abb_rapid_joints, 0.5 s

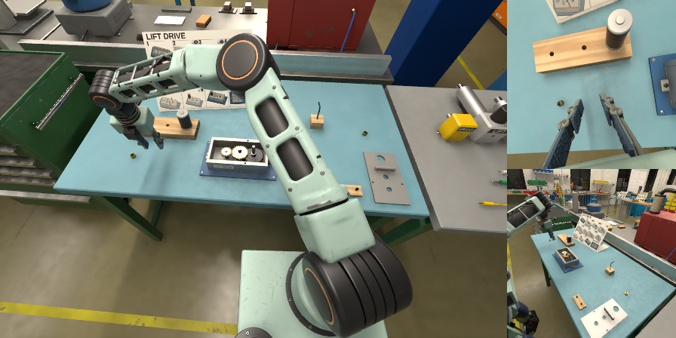R joints -22 69 60 72 -72 65 -96, 472 505 89, 23 8 -97, 7 -100 -6, 40. Torso joints 430. Base. Camera -11 137 693, 54 2 -84, 3 -100 0
MoveAbsJ [-21.5,68.5,60.0,72.4,-72.5,64.9,-95.7], vmax, fine, tool0;
g_MoveTo 39.6;
Set_torso [430.1];
Set_base [0.0,0.0,0.0];

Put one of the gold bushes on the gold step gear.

MoveAbsJ [-25.4,74.1,60.0,70.6,-85.4,50.6,-124.0], vmax, fine, tool0;
g_MoveTo 39.0;
Set_base [0.3,0.0,0.0];
